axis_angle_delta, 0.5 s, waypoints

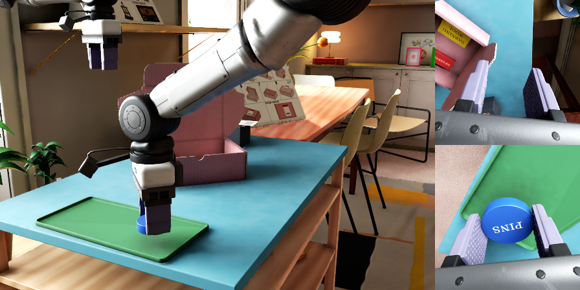R -75 -204 48, 0 0 -100, 86 51 0, 55. L 276 47 277, 0 0 -100, 53 85 0, 45. Base. Camera -698 -441 341, 95 20 -25, 20 -98 0

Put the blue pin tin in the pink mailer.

right position: 9.5 0.7 6.9; rotation: 0.01 0.05 -1.00 1.0; gripper: 5.2
left position: 0.0 0.0 0.0; gripper: 4.5
